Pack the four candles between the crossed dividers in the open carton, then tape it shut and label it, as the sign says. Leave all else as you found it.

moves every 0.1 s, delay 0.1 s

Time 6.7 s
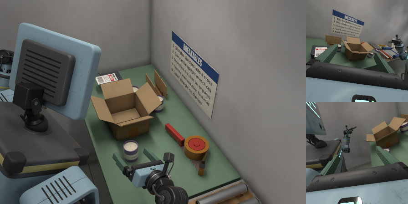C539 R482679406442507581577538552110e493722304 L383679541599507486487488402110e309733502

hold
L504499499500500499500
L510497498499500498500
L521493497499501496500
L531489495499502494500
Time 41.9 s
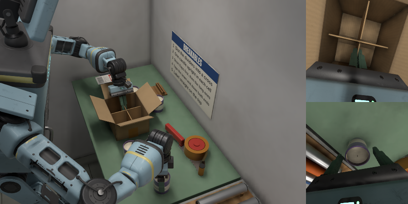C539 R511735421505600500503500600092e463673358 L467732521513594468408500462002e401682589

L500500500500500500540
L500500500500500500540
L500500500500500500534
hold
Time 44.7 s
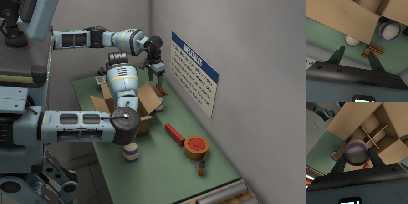C539 R466699496501600504512496599065e478659416 L506714549505600500449503586071e430663578

R495507510496502497500 L508508498502508500500
R498502504
hold
hold
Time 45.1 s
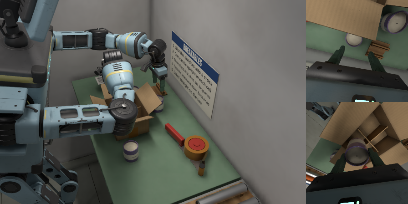C539 R464702500505600499515500599065e476658425 L509716548504600502458500591071e434663574

hold
R501504498 L501505498500500499520
R501511497 L502511496
R502521496 L504518493
R502528497 L505524492
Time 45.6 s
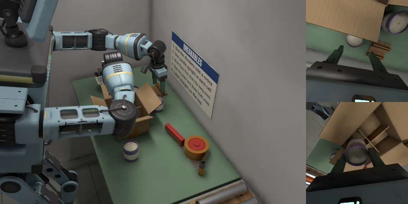C539 R464704499505600499515500599065e476659425 L509719548505600502458501591086e434665574

R501533498 L503527492
R500535499 L500525494
R500535500 L498522496
R500533500 L496519497
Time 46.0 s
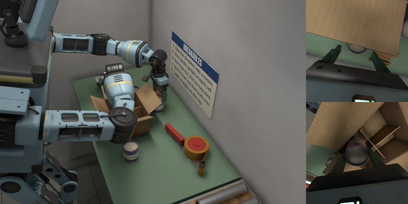C539 R465718498505600499515500599065e474666423 L511729545505600502458500591091e435669570

R500529500 L496513499
R499523500 L497508499
R499515500
R499508500
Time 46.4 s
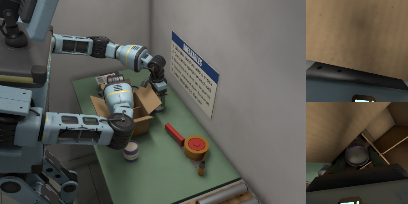C539 R465732498505600499515500599065e472672423 L509736544505600502458501591091e434672570

R500503500 L500500500
hold
hold
hold
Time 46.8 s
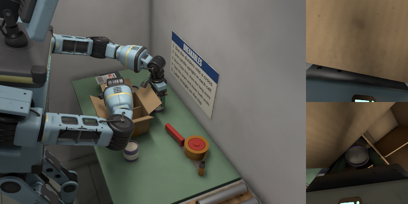C539 R465734498505600499515500599065e472673423 L509736544505600502458501591091e434672570

R500501500500500500510 L500500500500500501469
R500501500500500500507
hold
hold
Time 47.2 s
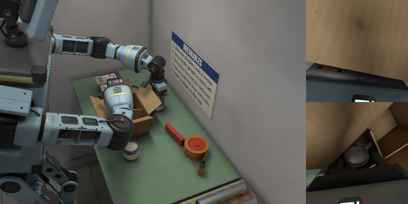C539 R465734499505600499515500599072e472673423 L509736544504600502458500591065e434672569

hold
hold
R500497500 L501497500500500499494
R500493500 L503493501
R500487500 L505484501
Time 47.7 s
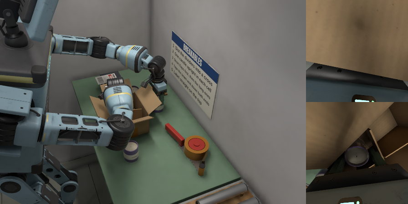C539 R465733498505600499515500599072e472672423 L509735544505600502458500591065e434671570

R500480500 L506475501
R501473499500501500500 L507464499500500498500
R502468498501504501500 L509454498501501495500
R505466496502509502500e505490494 L509447496501502492500
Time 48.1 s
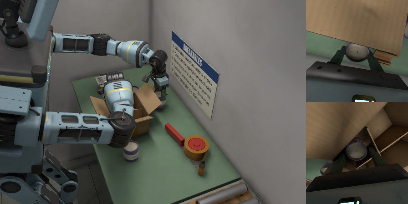C539 R465725498505600499515500599072e473669423 L512726544506600502458501591065e436667570

R508468492502514503500 L509444494500503489500
R511471485503519504500 L501444492499506489500
R514475477504523504500 L488450491499510491500
R515480467504525504500 L471460491500514494500
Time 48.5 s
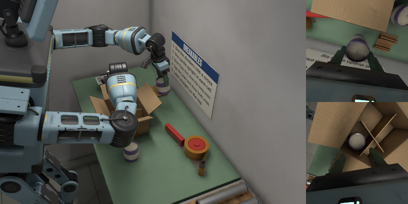C539 R469711495501600502534498594072e476665417 L515702542521598501463507593065e435659575

R516484457504526503500 L455473490501518498500
R514495453503526502500 L445490488503520503500
R511506453501525502500 L442507485504520508500
R508515458499523502500 L446519483505519510500
